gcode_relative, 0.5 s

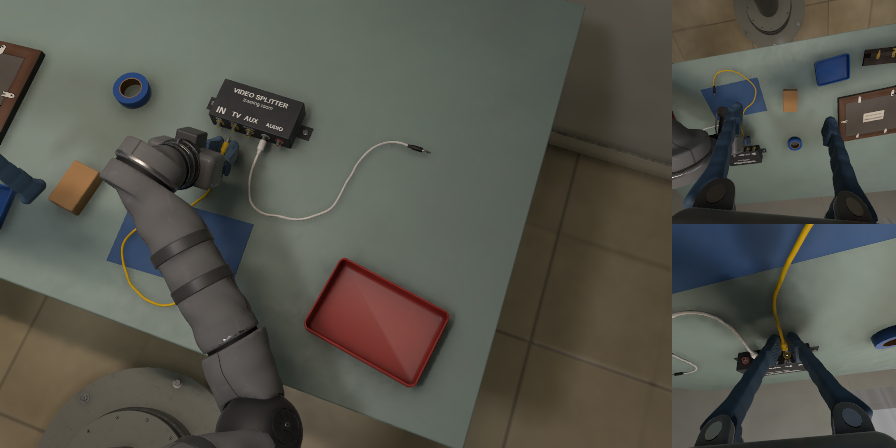R 623 -145 21, 57 0 -82, 0 100 0, 9. L 442 41 230, 0 0 -100, 32 95 0, 124. Camera 294 -475 893, 29 13 -95, 33 -94 -3

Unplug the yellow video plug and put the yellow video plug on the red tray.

T1 G91 G1 X-6.7 Y-0.3 Z3.3 A0.0 B0.0 C0.0 S0.0
T2 G91 G1 X0.0 Y0.1 Z0.0
